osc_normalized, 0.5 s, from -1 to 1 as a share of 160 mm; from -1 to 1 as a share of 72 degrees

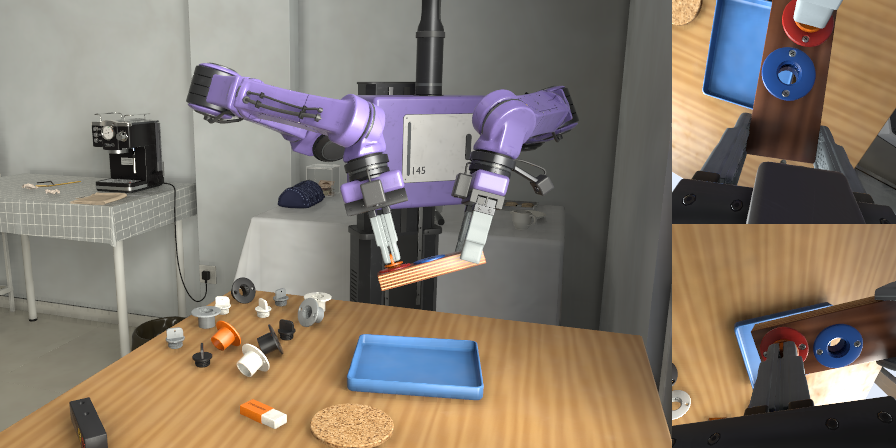R 519 -303 146, 29 17 -94, 38 88 28, 3. L 568 -197 151, 9 -31 -95, -90 39 -21, 63. Camera 1406 -712 406, -92 33 -21, 34 94 0

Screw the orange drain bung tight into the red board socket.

[0.002, 0.002, 0.001, 0.230, 0.130, -0.728, 1.00, -0.052, 0.021, -0.014, -0.020, -0.012, 0.060, -0.14]
